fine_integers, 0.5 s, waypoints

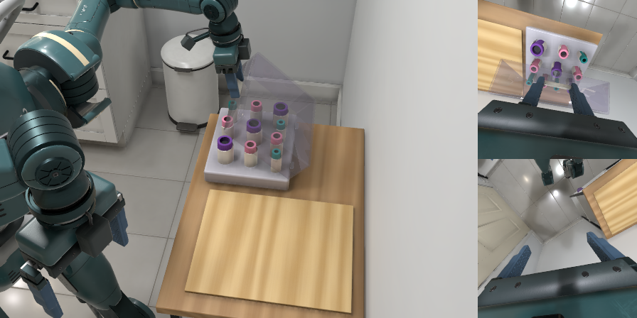R 404 -104 442, 0 0 -100, 0 100 0, 110. L 222 542 216, 15 7 -99, -38 92 0, 50. Base. Camera 765 -342 1040, -36 59 -72, 86 52 0
40389,-10411,44244,23,31415,19,11000,22204,54213,21589,-5814,29192,507,5000,0,0,0

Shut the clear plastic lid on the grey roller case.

40398,-10340,44245,36,31408,3,11000,16308,51861,13083,-5953,29934,326,4389,14,10,-2
